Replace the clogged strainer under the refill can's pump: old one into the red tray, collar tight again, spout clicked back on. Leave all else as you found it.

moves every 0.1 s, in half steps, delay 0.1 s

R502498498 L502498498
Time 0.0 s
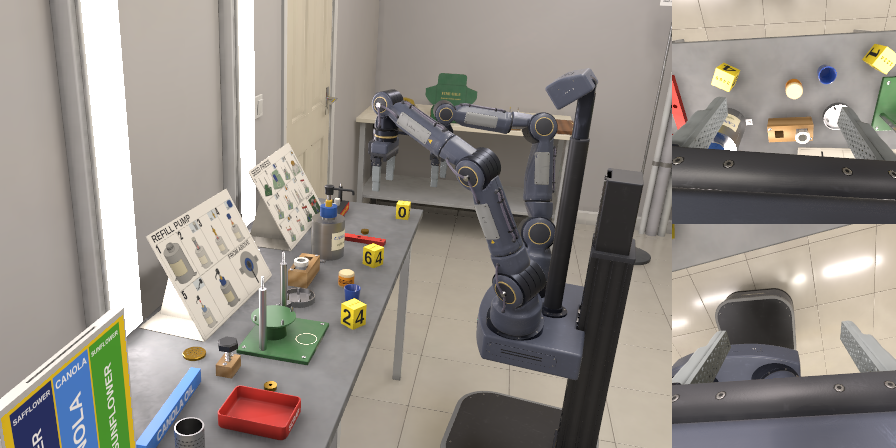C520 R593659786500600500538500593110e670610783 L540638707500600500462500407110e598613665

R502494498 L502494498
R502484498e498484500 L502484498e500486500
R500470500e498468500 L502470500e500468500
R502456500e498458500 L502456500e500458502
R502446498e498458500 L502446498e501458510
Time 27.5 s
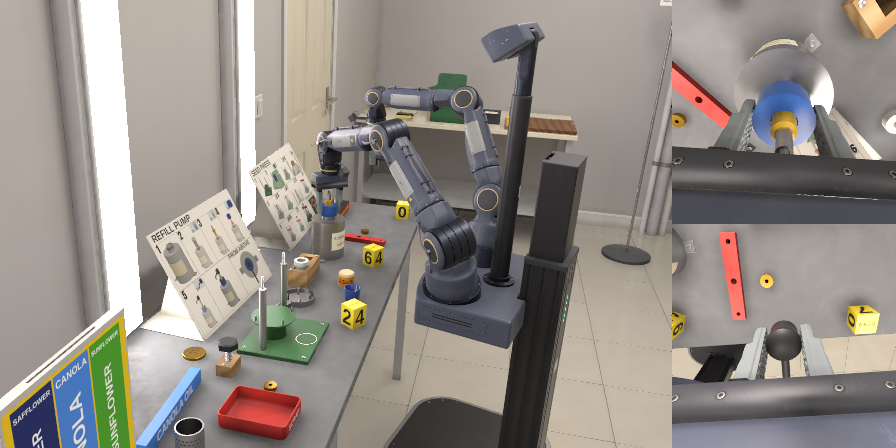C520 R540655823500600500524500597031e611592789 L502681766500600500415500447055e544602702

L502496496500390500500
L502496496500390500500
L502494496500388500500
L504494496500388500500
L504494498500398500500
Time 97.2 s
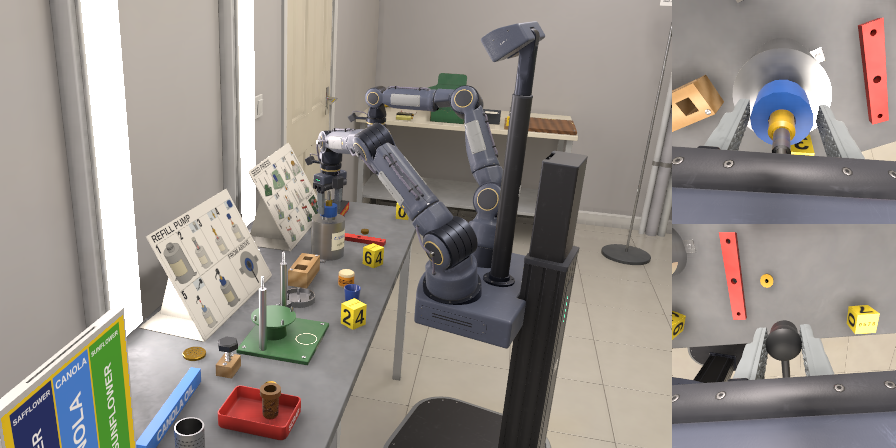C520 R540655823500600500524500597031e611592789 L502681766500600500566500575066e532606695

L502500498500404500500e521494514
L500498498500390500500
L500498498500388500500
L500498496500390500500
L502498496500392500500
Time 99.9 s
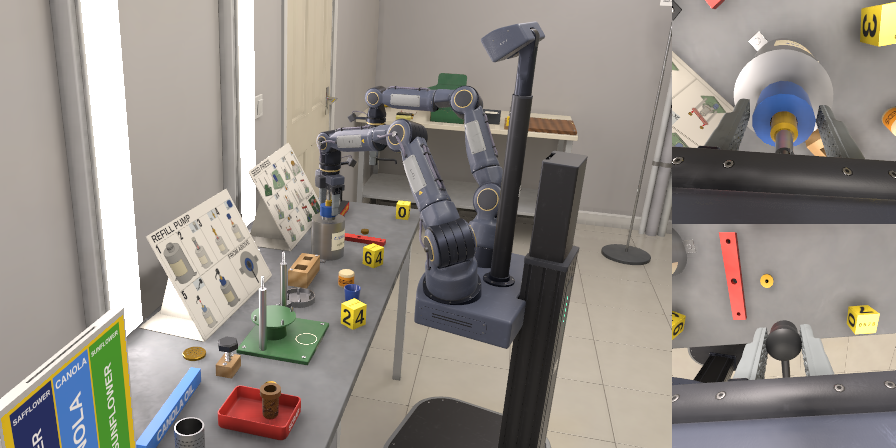C520 R540655823500600500524500597031e611592789 L502681766500600500552500415066e556604712

L500502498
hold
hold
L502498496
hold
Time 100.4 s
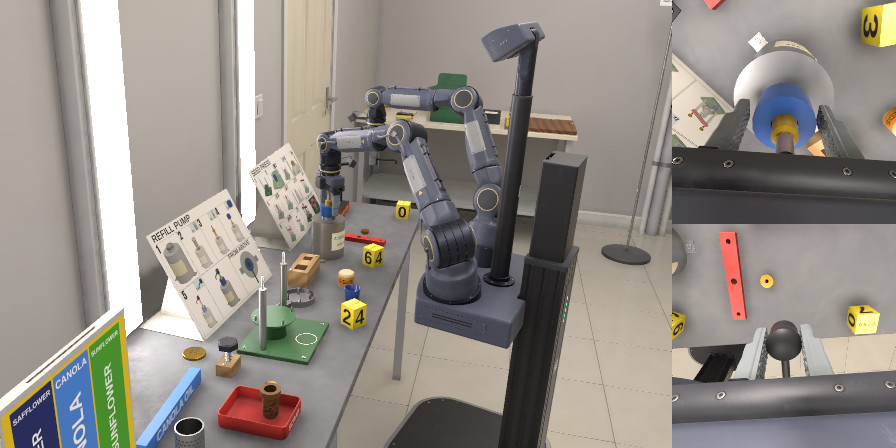C520 R540655823500600500524500597031e611592789 L502682766500600500552499414066e556605712

L500498496500500500460
L500498498500500500460
L500498498500500500460
hold
L500498496
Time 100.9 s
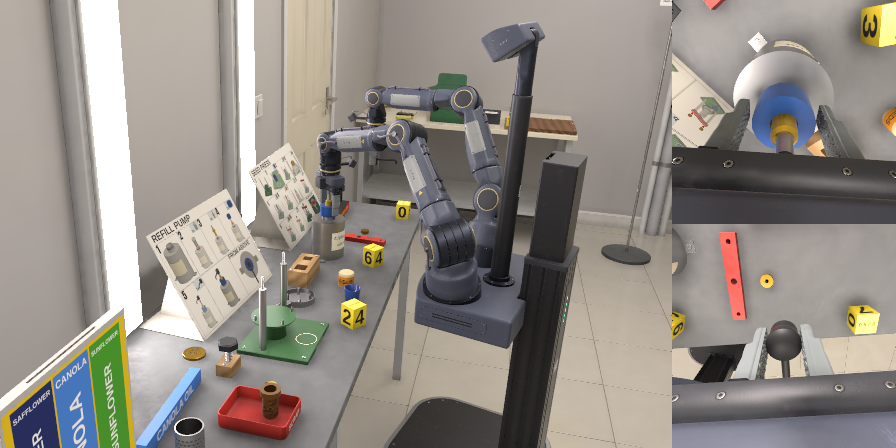C520 R540655823500600500524500597031e611592789 L502681766500600500552499414062e556605712

L500498496502500500460
L500498496502500500490
L500498496502500500490
L500498496502524500490
L500498496502566500500
L500498496502596500500
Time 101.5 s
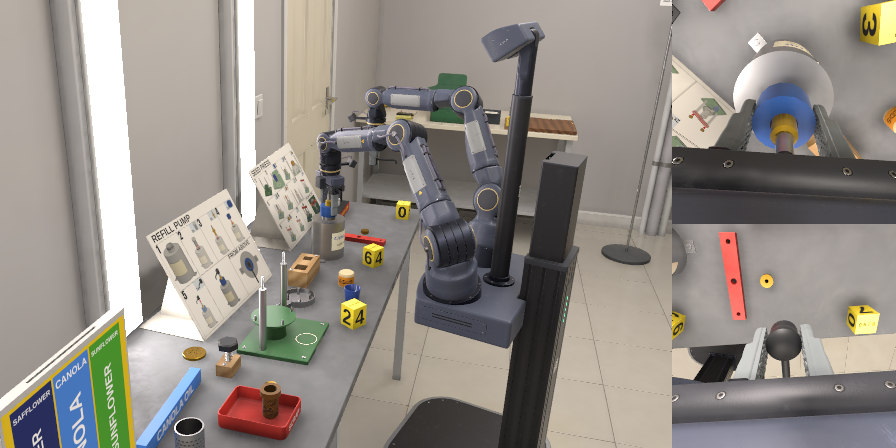C520 R540655823500600500524500597031e611592789 L502681766500600500546499411054e556604712

L500498498502608500500
L500498498502610500500e481498486
L500498498502610500500
L500498498502610500500
L500498498502610498500
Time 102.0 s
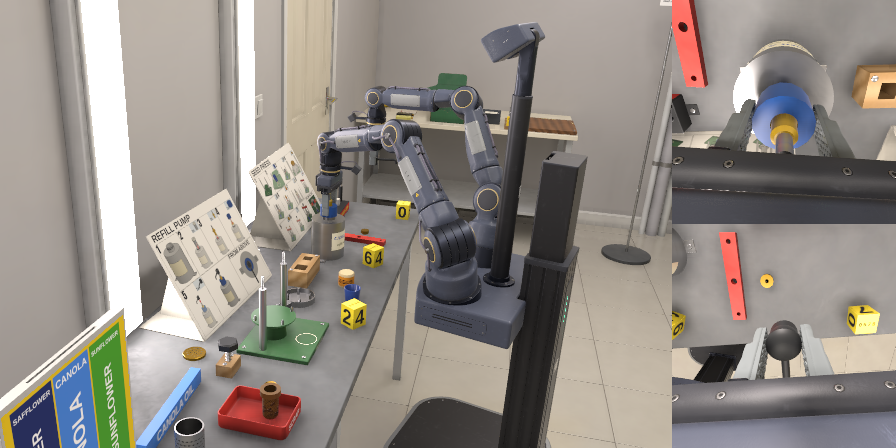C520 R540655823500600500524500597031e611593789 L502682766500600499456499410054e551603708

L500498500502610498500
L502498500502610498500
L502498500500608498500
L502498500500608498500
L502498500500608498500e481504490
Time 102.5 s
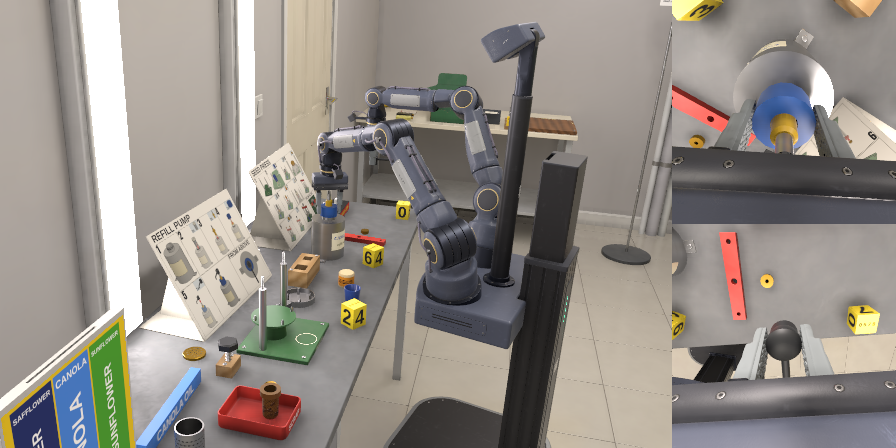C520 R540654823500600500524500597031e611593789 L502682766499600500401499488054e545602703

L504498500500608498500
L504498500500610498500
L504498500500608498500
L504498500500610498500
L504498500498608498500
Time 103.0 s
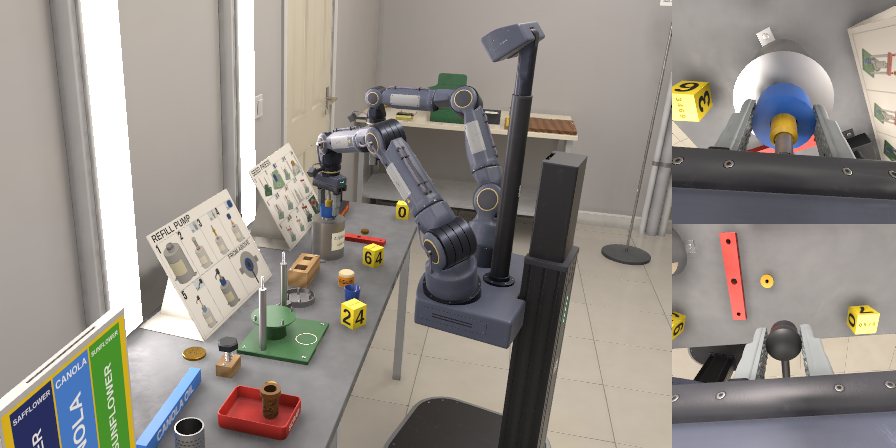C520 R540655823500600500524500597031e611592789 L502682766499600500436499577054e540603699

L506498499498610498500
L506498499498610498500
L506498499498594498500
L506498499498570500500
L506498497498554500500
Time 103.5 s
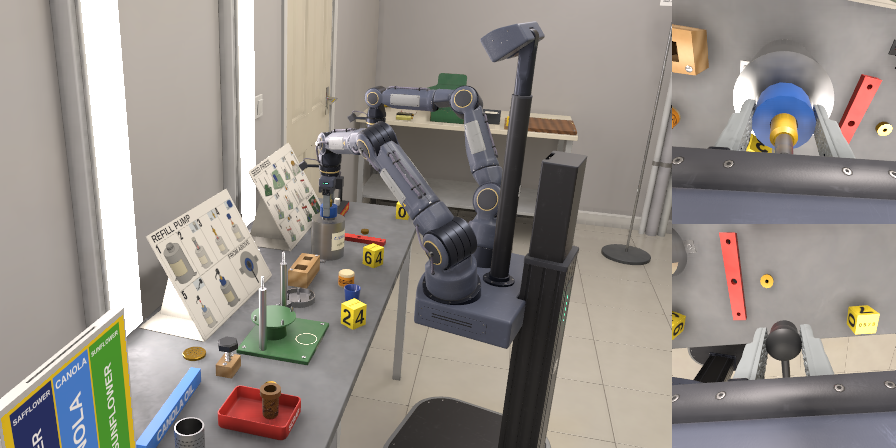C520 R540655823500600500524500597031e611592789 L502682766500600501526499597054e534605696

L504498496498546500500
L504496496498546500500
L504496496498548500500
L504496496498548500500
L502498498500498500500
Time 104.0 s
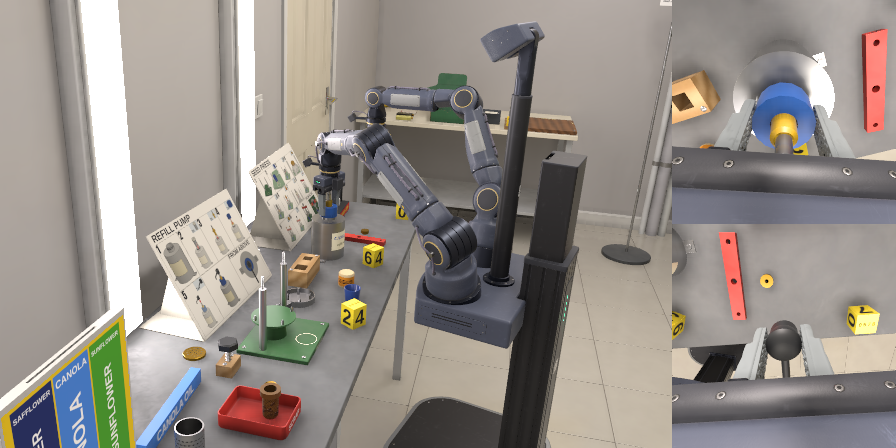C520 R540655823500600500524500597031e611592789 L502682766500600501564499577054e531606695

L500498498
hold
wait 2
L500498498502496500521
hold
hold
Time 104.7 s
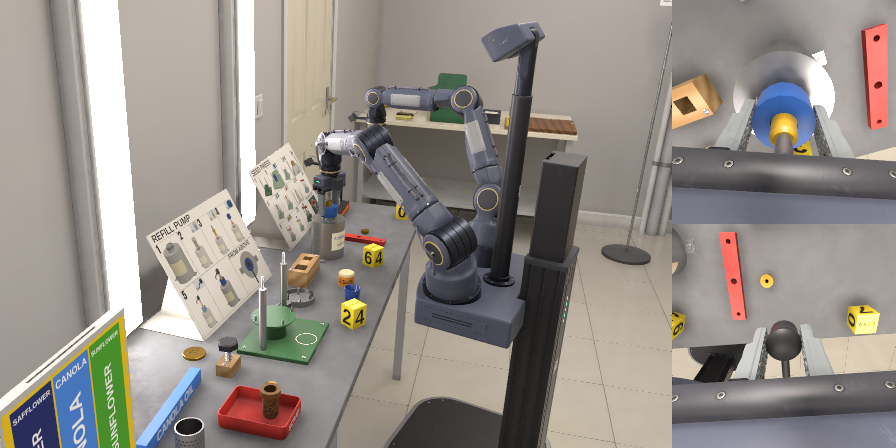C520 R540655823500600500524500597031e611592789 L502682766500600500565500576054e531606695

hold
hold
L502500496
L502498496
L502478498
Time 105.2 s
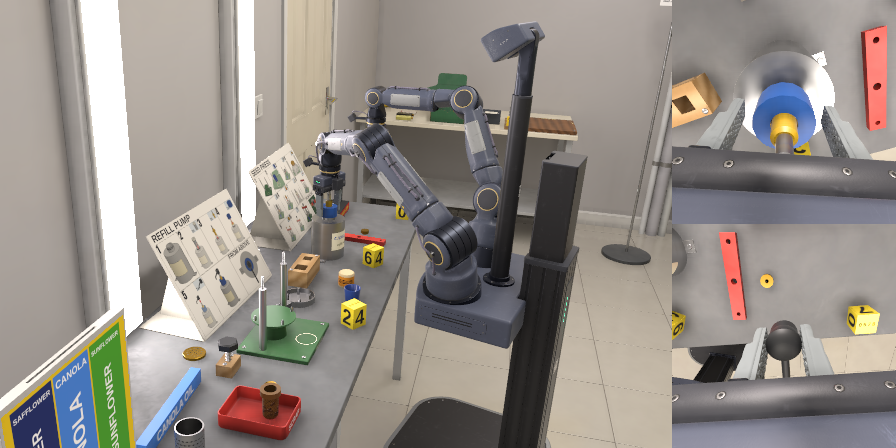C520 R540655823500600500524500597031e611592789 L502682766500600501564499577075e531606695

L500452498
R490496481 L502422496
R476496458502500502500 L503402494
R458496432502500504500 L504400476500496500500
R447496417501500506500 L506414448498492498500
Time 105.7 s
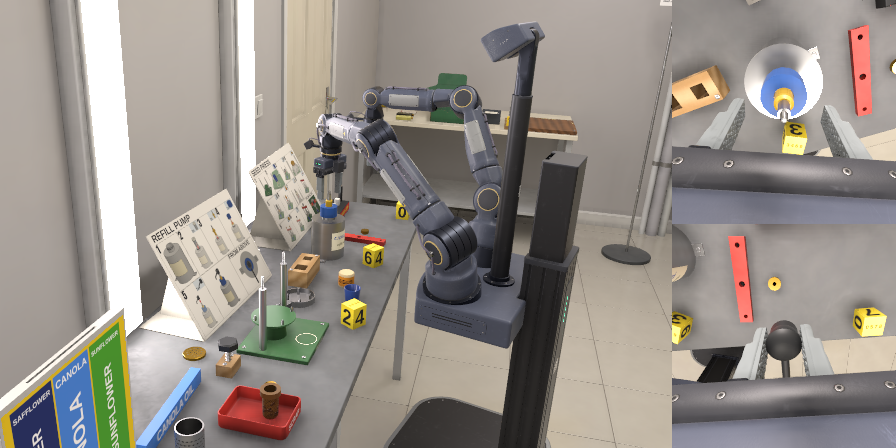C520 R537654818499600500524500597031e610592788 L502665766500600501563499577075e534603693

R442494407 L511440421500488498500
R442494405500500504500 L512472403500484500500
R442494407500500504500 L513490393500480500500
R440496406501500506500 L514496389498480500500
R440496406 L514498389498480500500
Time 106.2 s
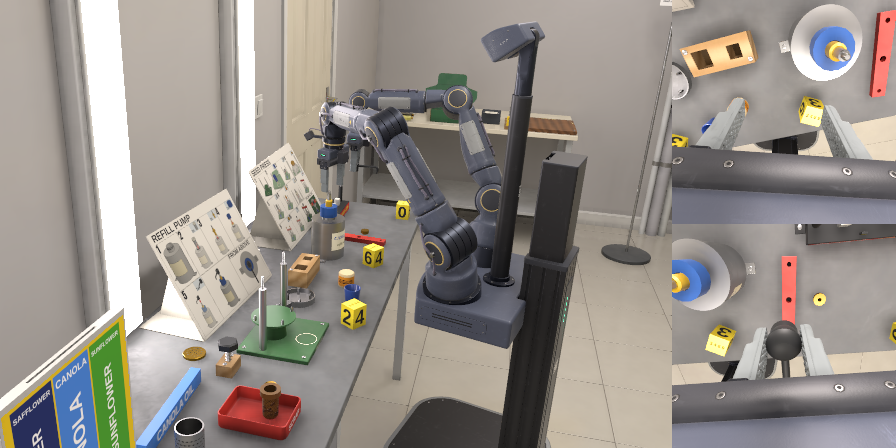C520 R521653794496600501524500597031e602591782 L505654743500600501552499585075e538590674

R440496406 L516498389500480500500
R442498409 L516496391500482498500
R444502409 L516496391498482498500
R454518426 L516498389498480500500
R472534451 L515498393500482500500
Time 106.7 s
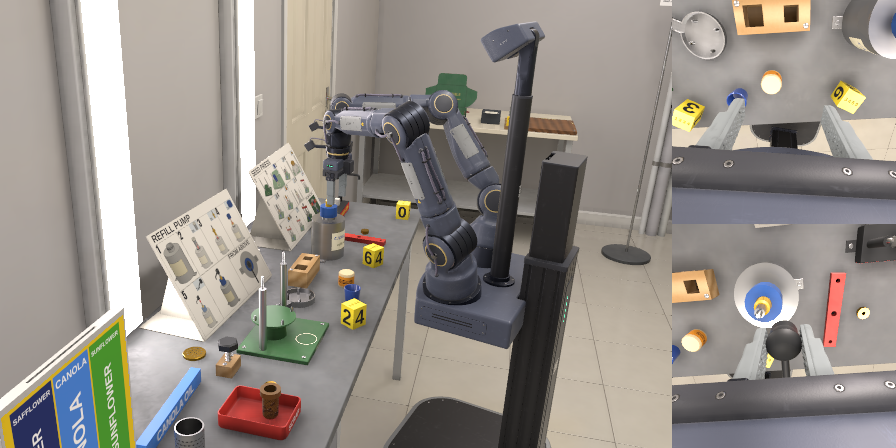C520 R505654770495600502524500597031e588594773 L508654714500600501536499593075e548582650

R488532477 L514496407500484500500
R497514492 L513496423498486500500
L508498451498492500500
hold
hold
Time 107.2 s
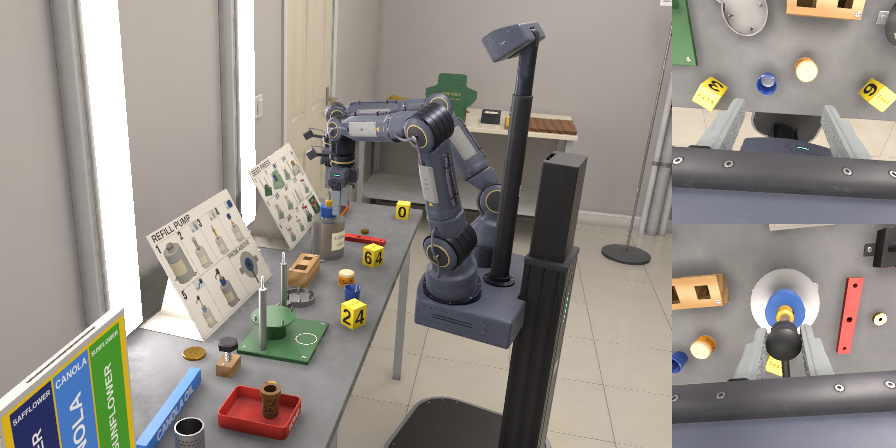C520 R502659766494600501524500597031e584596771 L510654694500600501525499597075e560580635

hold
hold
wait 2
R504500502 L502496500
hold
R504498502
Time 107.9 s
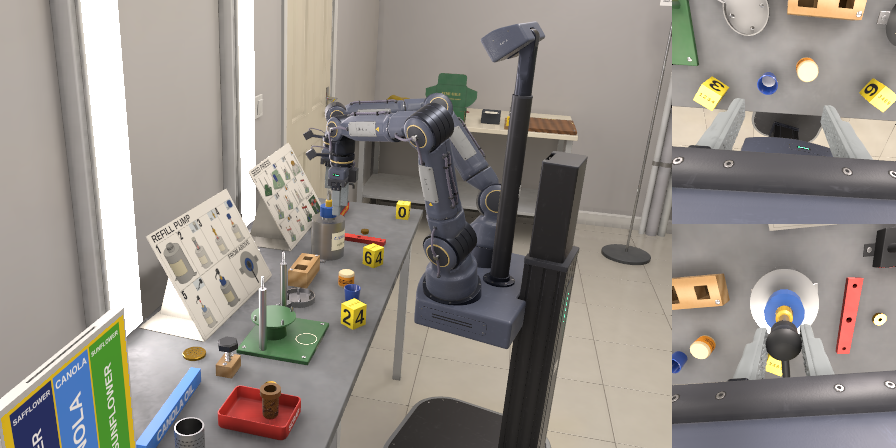C520 R502659766494600501524500597031e584596771 L510654694500600501525499597075e560580635

hold
hold
R502508498
R502518496
R502524498
R502522500
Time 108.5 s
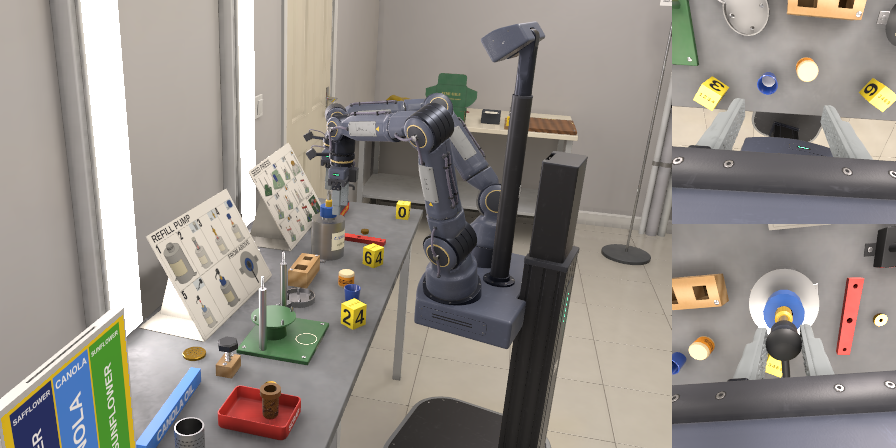C520 R502661766494600501524500597031e584596771 L510654694500600501525499597075e560580635

R502522500
R502526500
hold
R502518500
hold
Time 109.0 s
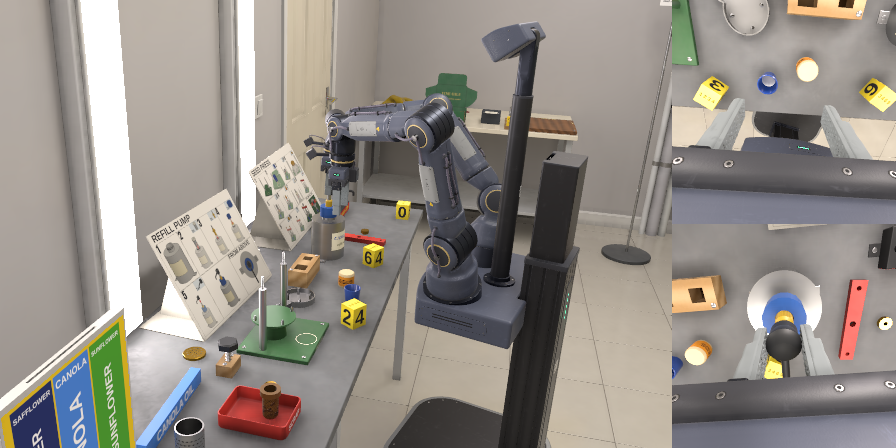C520 R502665766493600502524500597031e583597772 L510654694500600501525499597075e560580635

hold
R504502500
R504494500
R504492500
hold
L504498500
hold
R504498500
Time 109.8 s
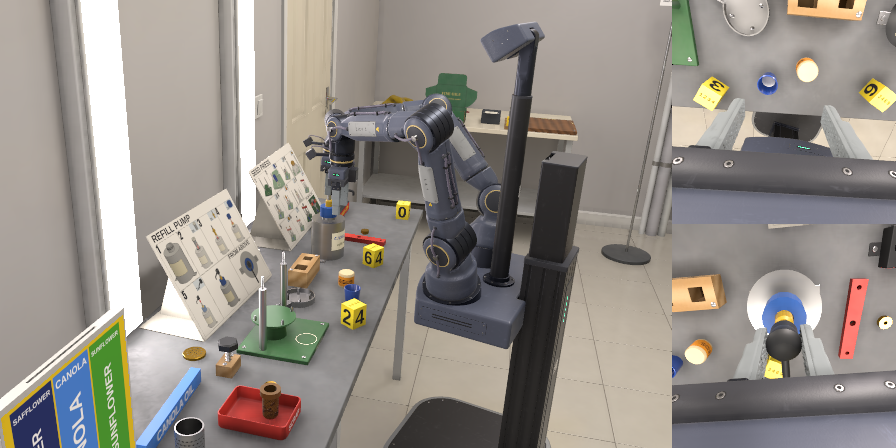C520 R502665766494600501524500597031e583597772 L510654694500600501525499597075e560580635

hold
hold
hold
R502498500500500500500
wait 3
R502498500500500500539
hold
hold
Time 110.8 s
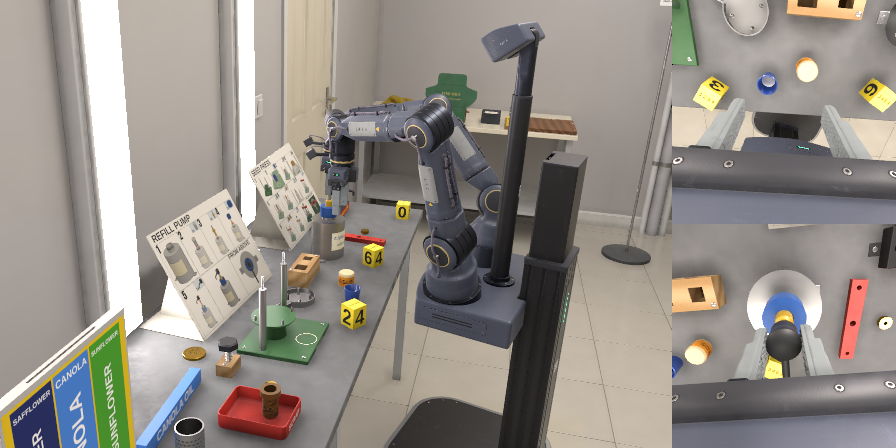C520 R502665766494600501524500597031e583597772 L510654694500600501525499597075e560580635

hold
hold
hold
hold
R504480500
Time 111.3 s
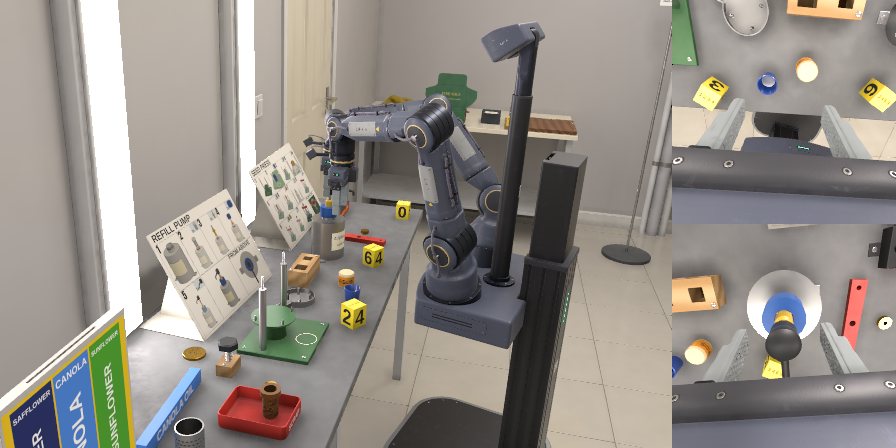C520 R502665766494600501524500597070e583597772 L510654695500600501525499597075e560580635

R506448501498500498500
R523428514498500496500
R547432534499500494500
R570452554
R583472565500500496500
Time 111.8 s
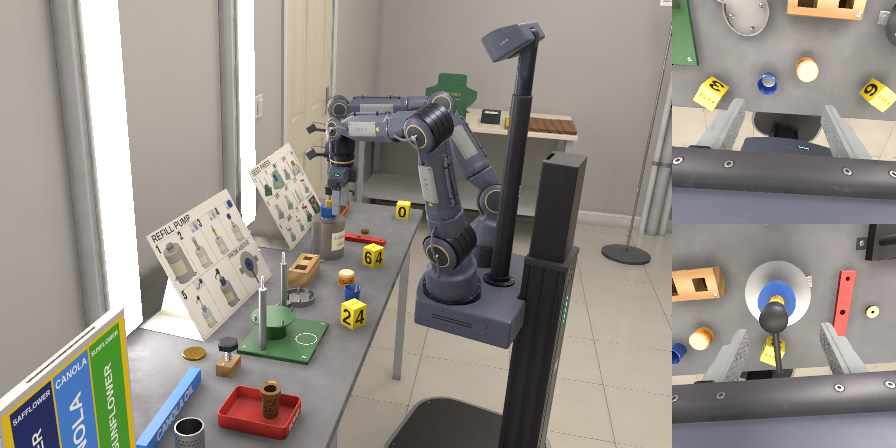C520 R507653769496600500524500597070e587594772 L510654694500600501525499597075e560580635

R583486565500500496500
R570492554499500494500
R543494532
R521496514
hold
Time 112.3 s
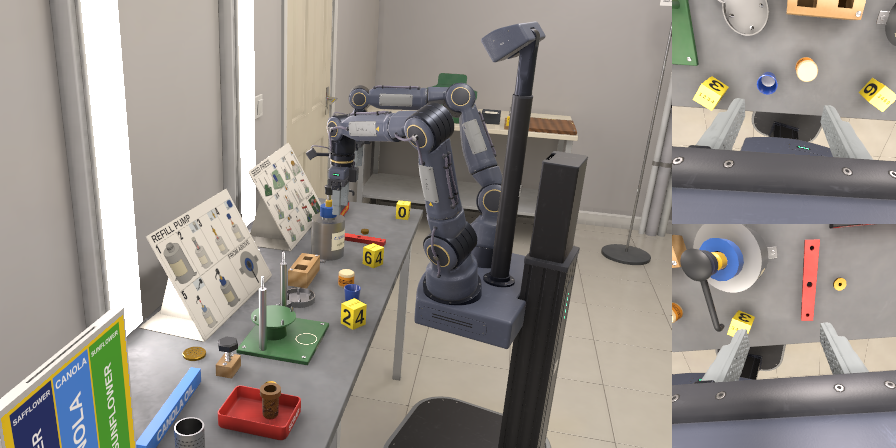C520 R524648783500600500524500597070e603588777 L510654695500600501525499597075e560580635

hold
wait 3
R500500498
hold
hold
R502498500
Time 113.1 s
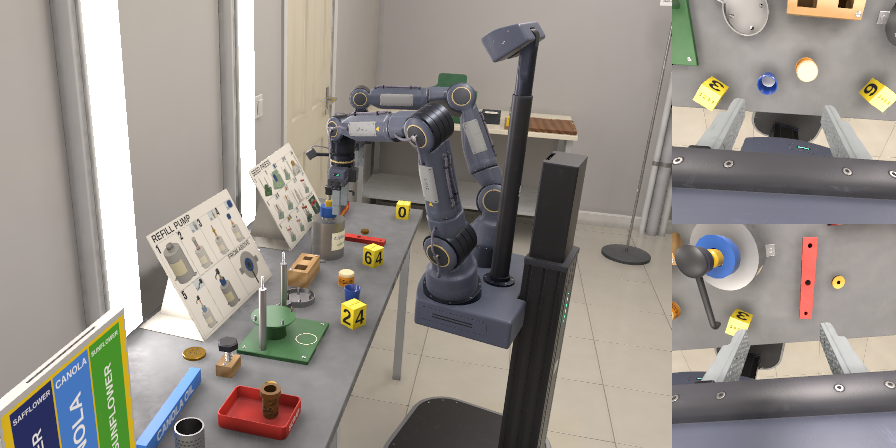C520 R525649784500600500524500597070e603588777 L510654695500600501525499597075e560580635

hold
hold
hold
hold
hold
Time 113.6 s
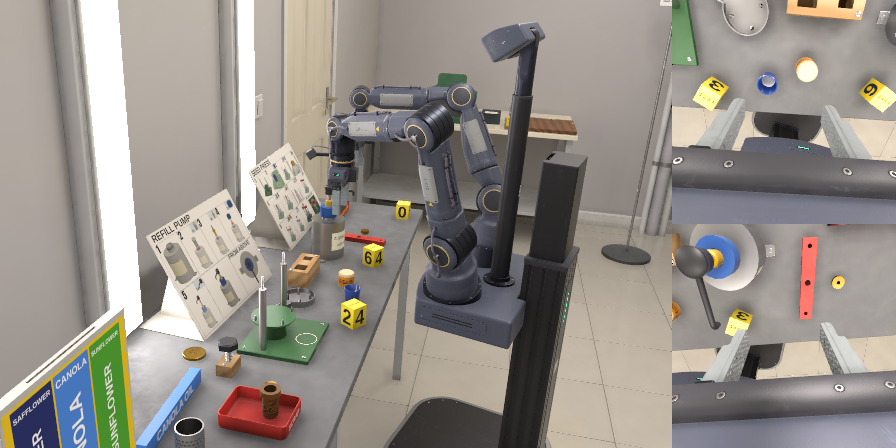C520 R525648784500600500524500597070e603588777 L510654695500600501525499597075e560580635

hold
hold
hold
hold
hold
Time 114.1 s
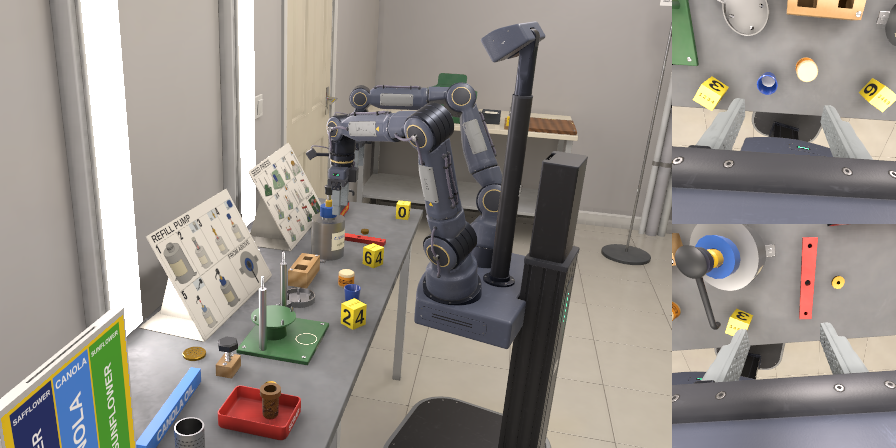C520 R525648784500600500524500597070e603588777 L510654695500600501525499597075e560580635

done
